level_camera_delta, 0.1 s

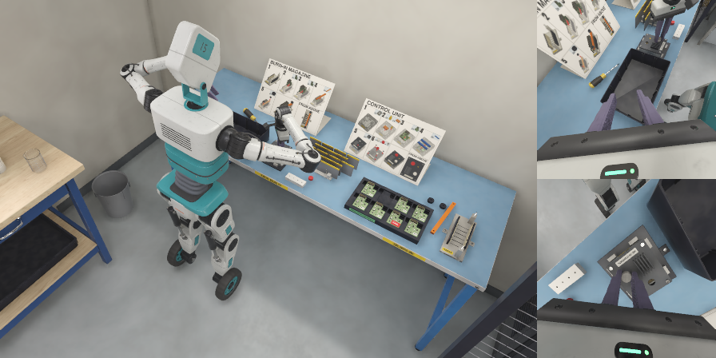R 116 1444 1496, 0 100 0, -18 0 98, 22. L -223 1254 1695, 58 82 0, 0 0 -100, 48. Base. Camera 1505, 3 74 67, 100 -4 0

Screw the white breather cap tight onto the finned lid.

R501501500500554500495 L500500500 B500500500
